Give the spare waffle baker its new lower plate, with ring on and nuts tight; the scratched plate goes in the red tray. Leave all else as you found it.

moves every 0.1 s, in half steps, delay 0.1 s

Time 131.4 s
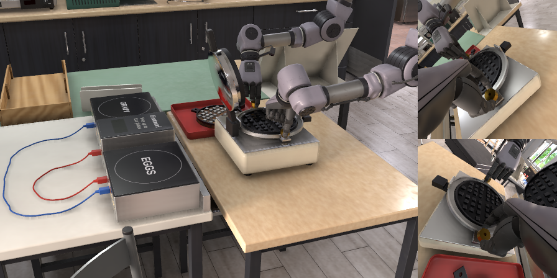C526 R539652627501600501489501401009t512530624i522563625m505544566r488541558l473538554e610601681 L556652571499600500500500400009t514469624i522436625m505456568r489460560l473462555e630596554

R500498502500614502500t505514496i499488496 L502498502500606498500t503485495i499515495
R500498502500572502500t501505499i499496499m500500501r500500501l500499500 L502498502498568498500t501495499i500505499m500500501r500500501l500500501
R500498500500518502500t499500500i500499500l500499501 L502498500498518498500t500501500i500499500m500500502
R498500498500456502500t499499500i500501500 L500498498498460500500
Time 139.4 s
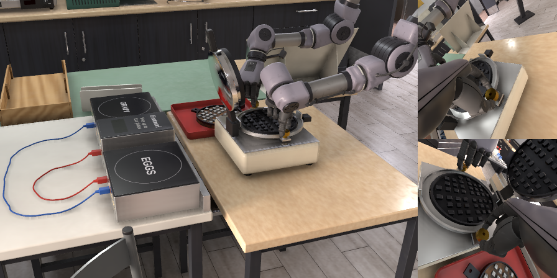C526 R538652627501600501448501414009t512529624i522562624m505544566r488541558l473539553e620604683 L556652571499600501460500408008t514469624i522435625m505456564r488458556l472461552e619590555

R500498498498528502500t507519494m500501498r500501499l500501498 L502496498498526498500
R501498496500506502500
hold
hold
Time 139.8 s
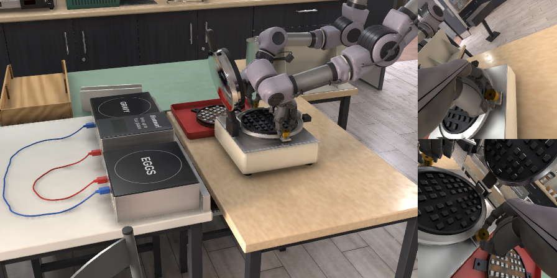C526 R539652628500600500424500435010t513529624i522562624m505545563r488542556l472540551e627606681 L556652572500600501434501425009t513469624i522436625m505455563r488458556l472460551e612584557

Rt505515496i499488496 Lt504485496i499513496
R501498496500492500500t502505499i500496499 L498498498500488502500t502495499i500504499
R501500496500452500500t500499500i500501500 L497498495500452502500t500501500i500499500
R499500494500408500500 L497498493500412500500
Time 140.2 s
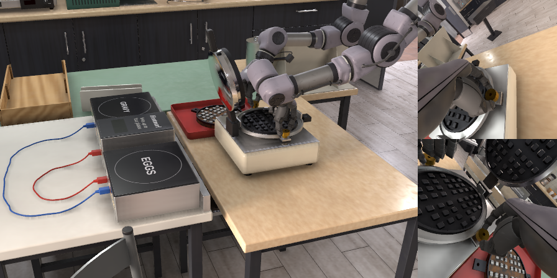C526 R539652628500600500428500431011t512528624i522563625m505545563r488542556l472540551e627606682 L556652572500600500439500421010t513470624i522435625m505455563r488458556l472460551e613585557

R499500496500384500500 L497498493500390500500t500501500
R499500496500380500500t500500499i500500499 L499500496500384500500t500501500i500500499
R499500496500382500500i500501500 L499500496500386500500t500502500i500499500
R501498496500380498500t500499500 L501500496500384502500t500502500i500499500
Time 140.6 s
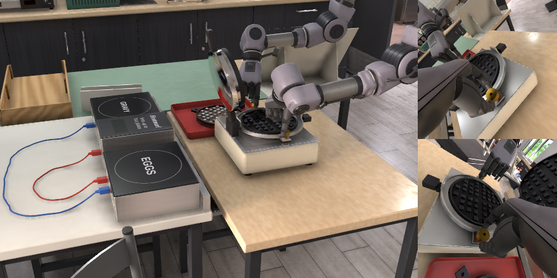C526 R539652627499600500500500400013t513527624i522565624m505545563r488542556l472540551e611602681 L556652571501600500511500401012t512471624i522433625m505455563r488458556l472460551e629595554

R503498496500382498500 L501500496500388502500
R503500496500378498500t502498501i500502501m500499511r500498510l501498509 L503500496502384502500t503498500m500501512r500502510l501503509
R503500496502378498500i500498501 L502500498502384502500t503497500i500503500
R502498498502386498500 L502498498500392502500
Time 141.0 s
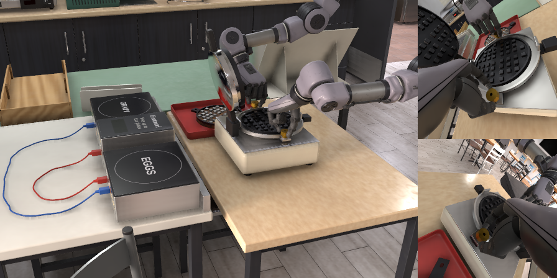C526 R539653626500600499575500434015t513525624i522566625m505543568r489541561l473538555e591591671 L556652570501600500579499439013t513472624i522432625m505457568r489459561l473462555e649604558

R502498500502428498500t501501500i500499500 L502498498499432504500t501500500i500503500r500500503
R502498502502480498500t501511498i499493497m500500499r500500499l500500499 L500498502499480504500t501500500i500499500
R499500504502544500500t502518496i499485495m500500497r500500497l500500497 L499498504500540502500t502491498i500506498m500500498r500500499l500499499
R495500503502592500500t502522494i498480493 L497500504500586500500t503483495i499514495m500500497r500500497l500500498
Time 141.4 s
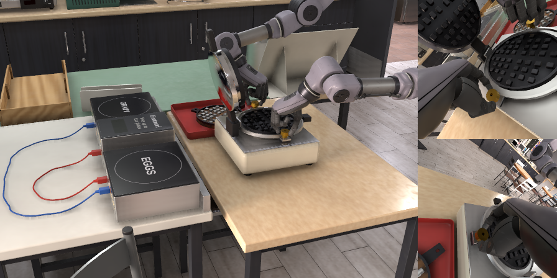C526 R540652626500600499594499466011t515528624i522564625m505544573r489540566l473538559e582583663 L556652569500600500595500470012t514473624i522434625m505456575r489460566l473463560e659606565

R495500503502616500500m500500497r500500497l500500497 L496500501502608500500t503478493i498519493l500500497
R497500505500622500500t505519494i499481493m500500497r500500497l500500498 L497498504502614500500m500500497r500500497
R499500506498620500500t506519494m500500497l500500498 L497498504500612500500m500500497r500500497l500500498
R499500506498624500500m500500497r500500497l500500498 L497498504500614500500m500500497l500500498
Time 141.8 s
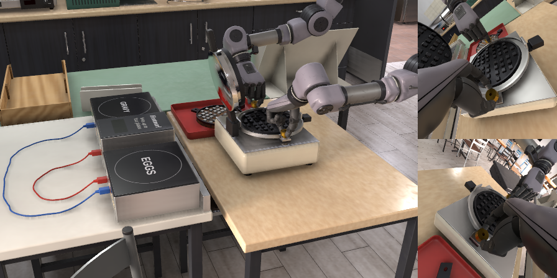C526 R539652626500600500542500409008t512530624i522562625m505544569r489540562l473538555e595594673 L556652570500600500549500413009t514469624i522435625m505456571r489460563l473463557e646603556

R501500504500622500500t507519494m500500497l500501498 L499498504500614500500m500500497r500500497l500500498
R503500505500620500500t507518494m500500497r500501497l500501498 L500498502500612500500m500500497r500499497l500500498
R504500503500622500500t507517495i498483494m500500497r500501497l500501498 L500498502500614498500
R504500501498616502500t506513497i499487496r500500498 L502498500500608498500t502486496i499514496m500500498l500500498
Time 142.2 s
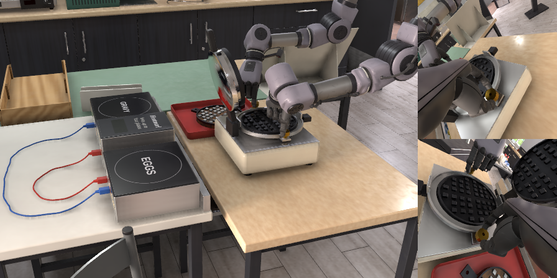C526 R538652627501600501459501409008t512530624i522563625m505544565r488541558l473539553e615603682 L556652571499600500471500404008t514469624i522435625m505456567r488459559l473463554e625593554

R504498501498574502500t502504499i500496499m500500501r500499501l500500501 L502496500498570500500t501495499i500505499m500500501r500501501l500499500
R504500499500520502500t500500499i500501500r500499502 L500498498498518500500t500501500i500500499l500500501
R503500495500458500500t500499500 L498500498498458500500i500500499
R501500494500410500500 L499500496498414500500t500501500i500499500
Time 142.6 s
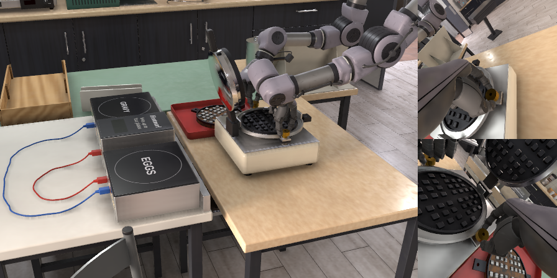C526 R539652628500600500428500431011t511529623i522564626m505544566r489540559l473539553e626606682 L556652571500600501439500421011t514470624i522433625m505456567r489460559l473462554e613585556

R499500496500384500500t501500500i500500499 L499500496500392498500t500501500
R497500495500382500500t500499500i500502500 L499500494500388500500
R497500495498378500500t500499500i500503500 L501502494500384500500
R501498496498380500500i500502500 L503502496502384500500
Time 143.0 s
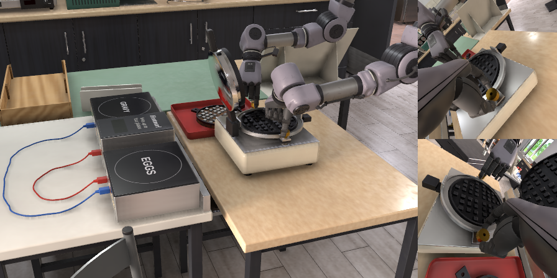C526 R539652627500600500500500400014t511526624i522565625m505544566r489540559l473539554e611602681 L556652570500600499510499401012t514471624i522432625m505456568r489460559l473463555e629595554

R503498496500382500500t501499500i500501500m500500502r500500502l500499501 L501500496502386500500
R503500496502382500500t504502500m500500509r500500507l500499506 L502500498500388502500t501501500m500500507r500500507l500500505
R503500496502380498500t504504501i500497501m500500508 L504500499500388502500i500503500
R502498498502388498500 L504500499500394502500
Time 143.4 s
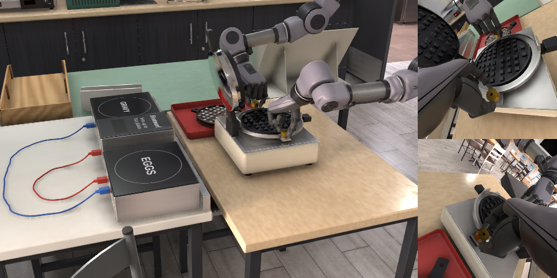C526 R539652626499600499575500434014t514526624i522567625m505543571r489540563l473538557e591591671 L556652570501600500579499438012t514472624i522433625m505457571r489460563l473463557e649604558

R502496498502428498500t501503500i500496500 L500498498500432502500t501501500i500503500
R502498500502482498500t500505498i499495498 L500498502500482502500t501496499
R500500502502542498500t500512496i499489496m500500497r500500497l500500497 L500500502500540502500t502488497i499509497m500500497r500500498l500499498
R498500502502590500500t501516495i499488495 L499500504500584500500t502484496i499512496r500500497l500500497
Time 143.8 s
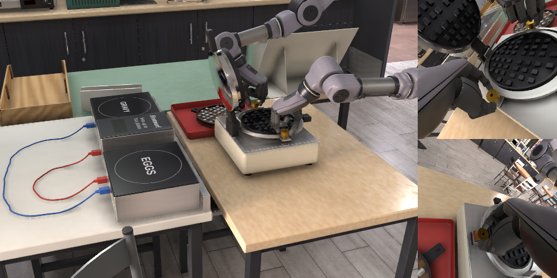C526 R539652626500600499594500466011t515528624i522564625m505544574r489540566l473538560e582583663 L556652570500600500595500469012t514473624i522436625m505456574r489460566l473463560e658606565

R497500504500614500500t503519494i499484494m500500497r500500497 L496500501500606500500t502488497i499510496m500500497
R497500504500620500500t505520494i499483494m500500497r500500497l500500498 L497500504502612500500t502487497i499512496m500500497r500500497l500500498
R497500504500620500500t505521493i498482493m500500497l500500498 L497498504502612500500t503485496i499514495m500500497r500500497l500500498
R500500502500622500500m500500497r500500497l500500498 L499498504500614500500t503483495i499516494m500500497l500500498
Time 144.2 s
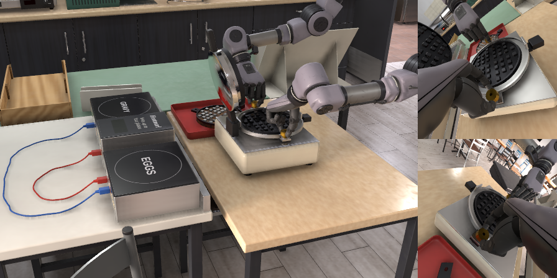C526 R539652626500600501541501409009t513530624i522563625m505544570r489540562l473538556e595594674 L556652570500600500549500413010t514471624i522436625m505456570r489460563l473462556e645603556

R500498502498622502500m500500497r500500497l500500498 L502500502500614500500t503481494i499518493m500500497r500500497l500500498
R502498502498620502500t506521493m500500497l500501498 L502500502500612500500m500500497l500499498
R502498502498620502500m500500497r500501497l500501498 L502498500498612500500i498519493m500500497r500499497l500499498
R502498500500612502500 L502498500498604500500m500500497r500499497l500499498
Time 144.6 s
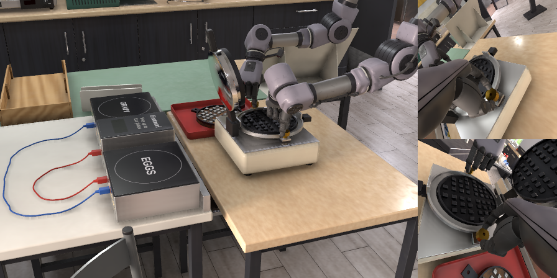C526 R538652627501600501458501409008t512530624i522563625m505544566r489540558l473538553e615603682 L556652571499600501470501405009t513470623i522436625m505456567r489460559l473462554e624593554

R502498498500574502500t507520493m500501497l500501498 L502498498498568498500
R500498498498530502500r500501499 L501498496498526498500m500499498r500499498l500499498
hold
hold
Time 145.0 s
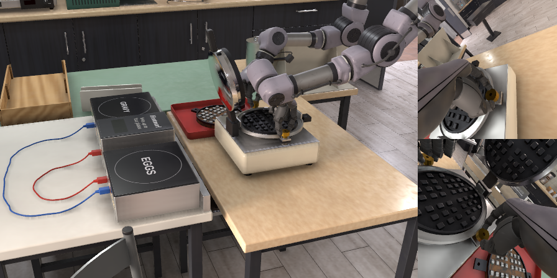C526 R539652628500600500424500435009t512530624i522563625m505545563r488542556l472539551e627606681 L556652572500600501435501424009t513470623i522436625m505455564r488458556l472461552e613584556

R501498494t506515496i499486496r500501500l500501500 L500500498t504486496i499515495r500499500l500499500
R501498494500492500500t502505499i500495499r500501500 L500500498498490500500t501495499i499505499r500500501l500500501
R502498492500452500500t500499500i500501500r500499500l500499500 L501500496498454500500t500501500i500499500
R500500492502408500500r500499500l500499500 L499500496500412500500r500501500l500501500
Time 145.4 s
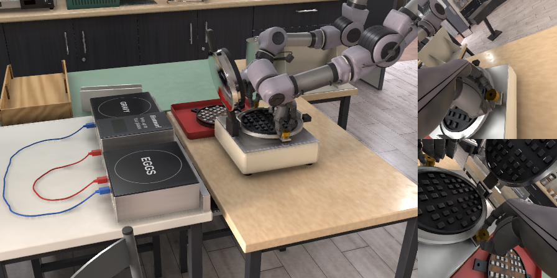C526 R539652627500600500427500431010t512529624i522563625m505545563r488543556l472540551e626606682 L556652572500600500439500421010t512470624i522435625m505455563r488458556l472460551e613585556

R499500494500384500500i500502500 L499500496500390500500t500501500i500499500
R497498495498380500500t500501500 L499500496500386502500
R497498495498382500500t500501499i500502500 L499500496500388502500t500501500i500499500
R499498494500378500500t500502499i500501500 L501502496502386500500t501501500
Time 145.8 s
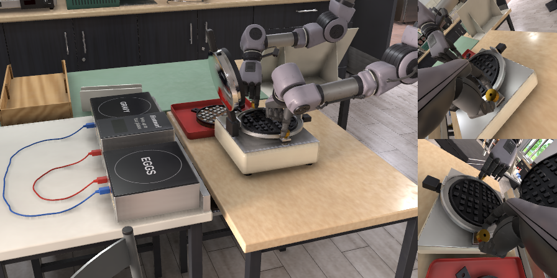C526 R539652626500600500510500400014t512526624i522565625m505545563r488542556l472539551e605600679 L556652571500600499520499402013t512472624i522434625m505455563r488458556l472461551e635598554

R503500496500380500500 L503500496502386500500
R502500498500380498500t503501500m500499512r500498510l501498508 L502500498500386502500t503500501i500501501m500501511r500502510l500502508
R503498496502380498500t503500501i500497501 L502500498500386502500t503497501i500504501
R505498497502388498500t502502500i500498500m500499509r500499508l500499507 L502500498500394502500t502501500i500504500m500501509
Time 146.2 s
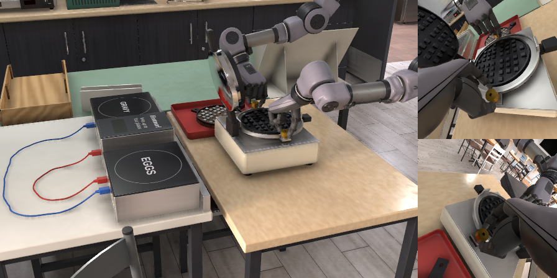C526 R539652626500600499575500434014t514526624i522566625m505543568r489540561l473538555e591591671 L556652570501600500579499439013t514473624i522433626m505456568r489460561l473462555e650604558

R504498501502428498500t501510498i499491498m500500501r500501500l500501501 L502498498500432502500t501493499i499506498m500500502r500499502
R502498502502478498500t502518495i499484494m500500497r500500497l500500498 L500498500500480502500t501486496i499513495m500500497r500499498l500499498
R500500502502542500500t502522494i498481493r500500497 L498498502500540502500t502481494i499517493r500500497l500500497
R498500502502592500500m500500497r500500497l500500498 L498500502500586502500t503480493i499517493m500500497r500500497
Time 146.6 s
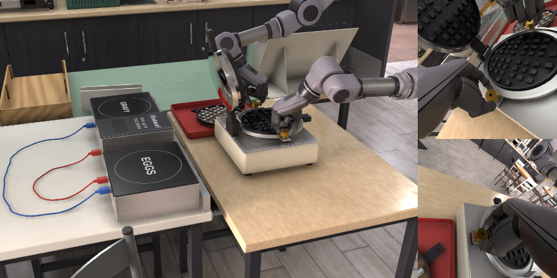C526 R539652625500600499594500467010t514528624i522562625m505543572r489540563l473538558e582583662 L557652570501600500595500470010t514471624i522436625m505456572r489460564l473462558e659606565

R497500504500616500500t504521494i499481493m500500497r500500497l500500498 L498498502500610502500t503479493i498519493m500500497r500500497l500500498
R498500502498620500500m500500497l500500498 L497498504500612500500m500500497r500500497l500500498
R498500502498622500500t507519494i499483493m500500497r500500497l500500498 L497498504502614500500m500500497r500500497l500500498
R500500502498620500500t507517495i499485494m500500497l500500498 L497498504502612500500m500500497r500499497l500500498
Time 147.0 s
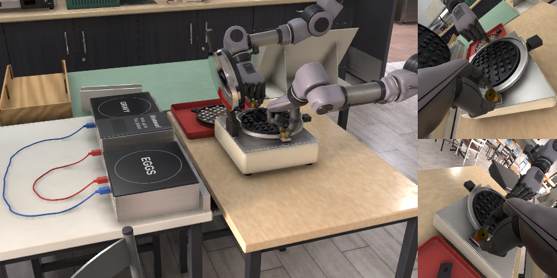C526 R539652626500600500541500409009t511529624i522561625m505543568r489540560l473537555e595594674 L556653570500600499549500413009t513470624i522437625m505456568r489460561l473463555e646603556

R502500502498622500500t507516495i499487495m500500497r500501497l500501498 L500498502500616500500
R502500502500620500500t507515496i499489496m500500497l500501498 L500498502500614500500t504481494m500500497r500499497l500499498
R504500501500620500500l500501498 L502498502500614498500
R504500499498614502500t505511497i499491497r500501499 L502496502498606498500t503486496i499514495
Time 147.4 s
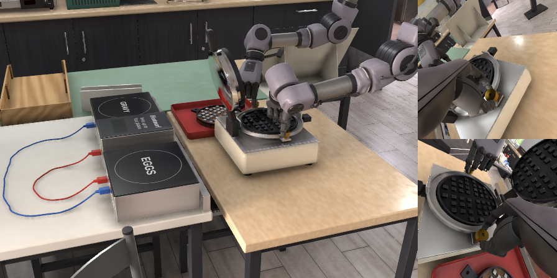C526 R538652627501600501459501409009t512529624i522562625m505544565r488541557l473538553e615603682 L556653571499600501471500404008t514470624i522436625m505456565r488459557l473462553e625593554

R504498499498574502500t502504499i500497499m500500501r500500501l500500501 L502496500498570498500t501495499i500505499m500500501r500500501l500500501
R505498495498520502500t499500500i500501500 L500498498500518500500t499500500i500499500r500500502l500501501
R501500494500458500500t500499500r500499501 L498498498500460500500t499500500
R501502494500410500500i500501500 L498500498498414500500t499500500i500499500
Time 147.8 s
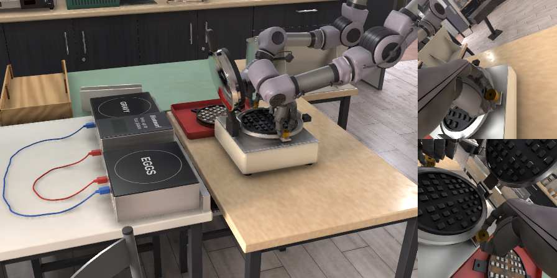C526 R539652627501600500428500431012t511527624i522563625m505543565r488541558l473538553e626606681 L556652571499600501440500420011t514471624i522434626m505456565r488459558l473462553e614585556

R496500497500386502500t501500500i500501500 L498500498500392498500t500501500
R497498495500380502500t500499500i500503500 L499500496500386500500t501502500i500499500
R499498496500380500500 L501500494500388500500t501502499
R501500496500378500500 L503500496502386500500
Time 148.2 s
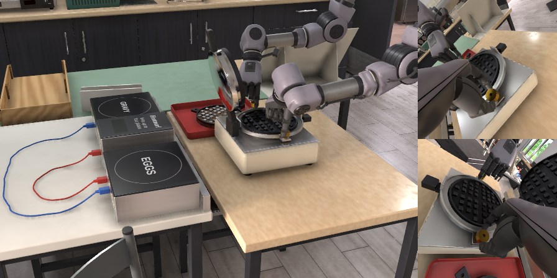C526 R539652626499600500499500400015t512525624i522565625m505544565r488541558l473538553e611602681 L556652570500600499511499401013t513472624i522433626m505456566r488459558l473463553e629596554

R501500496500380498500t500500499 L503500496502388502500
R503498496500380498500t503503500m500500509r500499508l500499506 L502502498500386502500t502500501i500503500m500500509r500501508l500500506
R503498496500380498500t504506500i500497500 L502500498500388502500t502498501i500505500
R502498498500386498500t503504501r500500507 L502500500500394502500
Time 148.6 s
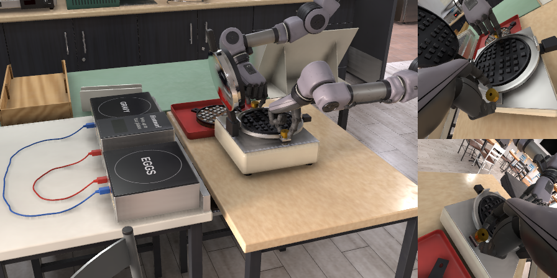C526 R539652626499600499575500434014t513526624i522566625m505543570r489540561l473538556e591591671 L556652570501600500579499439014t514474624i522434626m505457570r489460562l473463556e650604558

R502496498502426498500t501499500 L502498498500432502500i500502499r500500502
R502498498502478498500t500505499i500497499 L500500500500480502500t501492498i499509497m500500499r500500499
R500500502502542500500t501513496i499489496m500500497r500500498l500500498 L500500502500540500500t502484495i499516494m500500497r500500497l500500498
R497500504502592500500t501515496i499488496r500500497 L497502504500586500500t502479493i498521492
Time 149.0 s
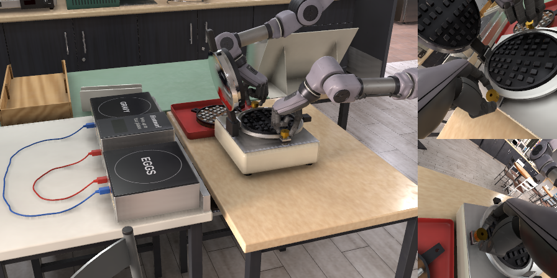C526 R539652625500600500594500466011t515528624i522564625m505544574r489540566l473537559e582583662 L557652570500600500595500469011t514472624i522436625m505456574r489460566l473463559e659606565

R499502504500614500500t502511497i499491497m500500497l500500497 L498500502500606500500m500500497r500500497l500500497
R499500504498620500500t504512497i499490497m500500497r500500497 L499500504500612500500m500500497r500500497
R499500504498620500500t505514496i499488496m500500497r500500497l500500498 L500500502500614500500t504480494m500500497l500500498
R501500504498620500500t506517495i499486495m500500497l500500498 L500500502500612500500m500500497r500500497l500500498
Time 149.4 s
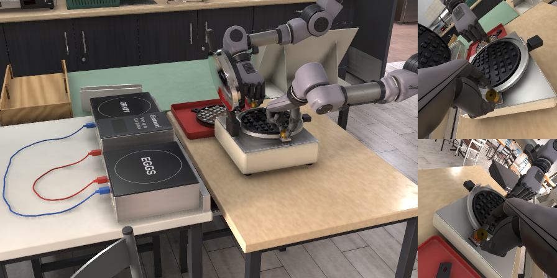C526 R538652626500600501541501409009t512529624i522562624m505544570r489540562l473537556e595594673 L556652570500600500548500412009t513471624i522437625m505456570r489460562l473463556e646603556

R504500503498620500500t506519494i499484494m500500497r500500497l500500498 L502500502500612498500
R506500501498622500500m500500497l500500498 L502500502500614498500t505481494m500500497r500499497l500499498
R506500499498620500500t507519494m500500497r500501497l500501498 L504498501500612498500
R508500500498614502500t508519494i499485494m500500497l500501498 L504498501498606500500m500500497r500499497l500499498
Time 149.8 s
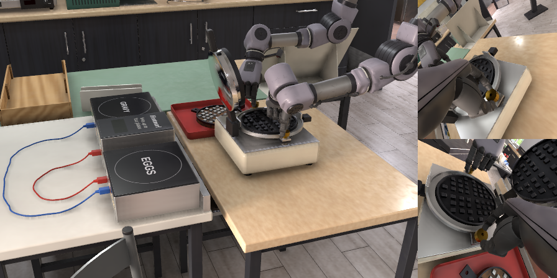C526 R538652627501600501449501414008t511530624i522561624m505544566r489540558l473538554e620604682 L556652571499600501461501408010t514471624i522437625m505456566r488459558l473462554e620590555

R507498497498574502500 L504498499498568500500
Rt509519494m500501498r500501499l500501498 L502498498498528498500t504480494m500499498r500499498l500499498
L501498496498506498500t503483495i498517494m500499498
Lt504486496i499514495r500499499l500499499
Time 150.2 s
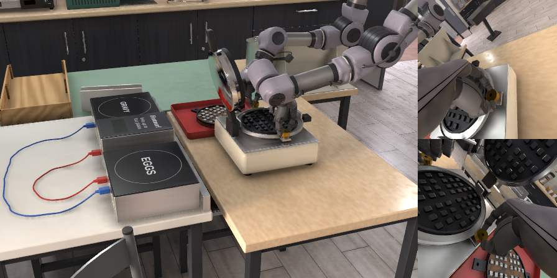C526 R538652628500600500424500435008t511530624i522561624m505544563r488541557l473539552e626606681 L556652572500600501435501424010t514471624i522437625m505456564r488458556l473461552e613585557

Rt509519494r500501499l500501499 Lt503490498i499511497l500499499
Lt503492498i499509497
hold
L503500495i499509497
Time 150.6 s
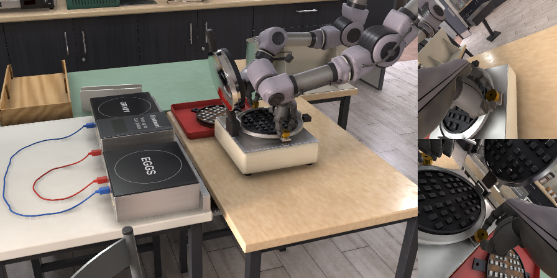C526 R538652628500600500424500435008t512530624i522561624m505545563r488543556l472540550e626606681 L556652572500600501435501424011t514472624i522436625m505455563r488457555l472460551e613585557

L504500493
Lt502491498i499510497
Rt510519494 Lt503488497i499513496
Lt503486496i499515495
Lt503484495i498517494
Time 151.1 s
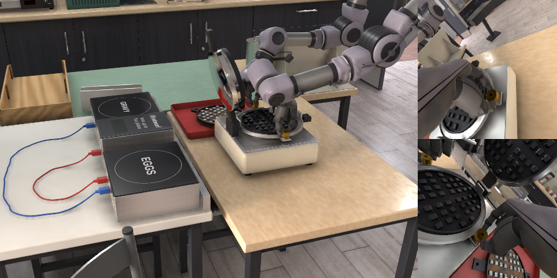C526 R538652628500600500424500435009t513530624i522562624m505545563r488543556l472540550e626606681 L556652572500600501435501424011t514471624i522436625m505455563r488457555l472460551e613585556

R506500491t506514496i499489496 Lt503488497i499513496
Rt501504499i499497499 Lt501497499i500504499
R506502493498492500500t499500500i500501500 L503500495498488500500t500501500i500499500
R506502491498456498500t500499500 L501500494498450500500
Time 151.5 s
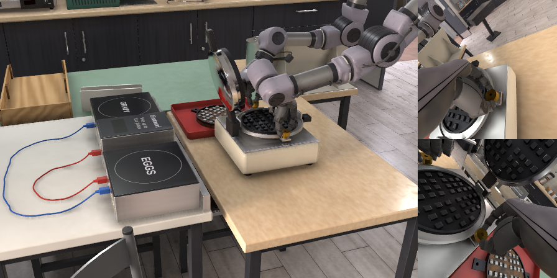C526 R538652628500600500424500435009t513529624i522562624m505545563r488543556l472540550e627606681 L556652571500600501435501424011t514471624i522436625m505455563r488457555l472460551e613585556

R504502493500422498500 L502502492500410500500t500501500i500499500
R501502494500404500500t502500500i500500499 L501502494500390500500t500502500
R499500496500402500500t501499500i500501500 L501502496500388500500t500503500i500499499
R496500497500402500500 L499500496500386500500
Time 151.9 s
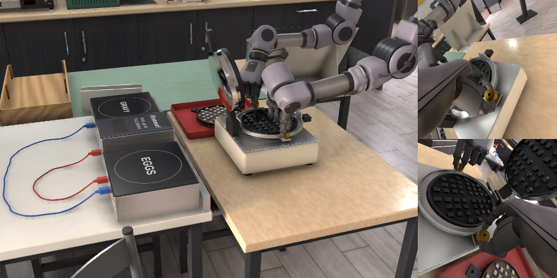C526 R539653627500600500462500408013t512526624i522563624m505545563r488543556l472540550e617604682 L557652570500600500482500402014t514472624i522433626m505455563r488457555l472460551e625593554

R497498495498410500500t502501500i500502501m500499511r500497510l501498509 L499500496502386502500
R501498496498446500500i500499501 L501500496502388502500
Ri500498501 L504500499500388502500t501499501i500498501m500501512r500503511l501503509
Ri500501500 L504500499500386500500t501496501
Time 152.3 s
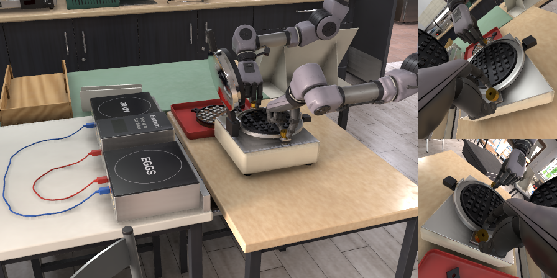C526 R539652626500600499519499402014t514525624i522565625m505543571r489540563l473538557e603599678 L556652569501600500559500419017t514475624i522431625m505455563r488457555l472460551e646603556

R500500502502506500500t502510498i500494498m500500499r500501500l500500499 L504500499502398502500
R498500502500526500500t503518495i499487495m500500497r500500497l500500497 L500500498500436502500t501497499i500504499m500500503
R500502502500548500500t503523493i498482493 L500500500500488502500t501491497i499512497m500500499r500499499l500499499
R500500500500558500500t503519495i499485495m500500497r500500497l500500498 L498500502498546502500t500498500i499504500m500501500r500499500l500499500
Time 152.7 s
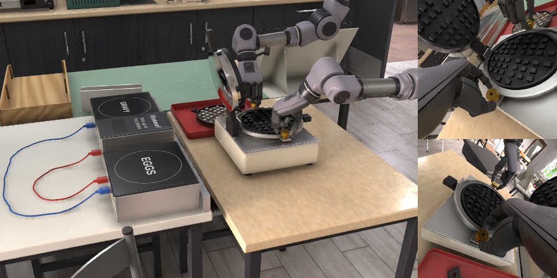C526 R539652626500600500513500401011t513528624i522563625m505544572r489540565l473538558e605599679 L557652569500600501596500473013t515471625i522430626m505456574r489460566l473463559e659606564

R502500500500560500500t504519494i498483493m500500497r500500497l500500498 L500500502500588500500t500501500i500498500m500500501
R500500500500558500500t506519494m500500497l500500498 L498500500500608500500t501494499i500506499m500500499r500500499l500500499
R500500500500560500500m500500497r500500497l500500498 L498500500500614500500t502485495i499514495m500500497r500500497l500500497
R502500500500562500500t507519494i499484494m500500497r500501497l500501498 L499500504500616500500t502480493i498520493
